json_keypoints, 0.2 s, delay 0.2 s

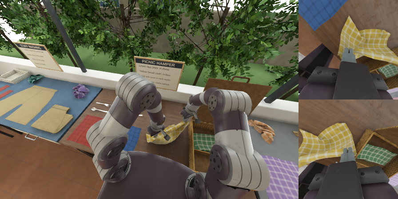R 466 -141 219, 2 2 -100, 62 -79 0, 3. L 294 53 218, 2 2 -100, 69 -72 0, 2. Base. Head 15 48. Camera 18 20 882, 64 17 -74, 26 -97 0
{"right": {"points": [463.6, -142.9, 339.4, 458.7, -131.6, 219.5, 472.8, -149.7, 219.4]}, "left": {"points": [292.1, 50.7, 337.5, 302.0, 45.0, 217.5, 286.8, 60.9, 217.5]}, "base": [0.0, 0.0, 0.000], "head": [0.262, 0.839]}

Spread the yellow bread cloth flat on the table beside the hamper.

{"right": {"points": [438.8, -159.9, 314.3, 430.9, -148.6, 194.4, 447.4, -168.6, 194.3]}, "left": {"points": [266.8, 34.6, 313.0, 274.0, 27.1, 193.0, 261.0, 42.3, 193.0]}}
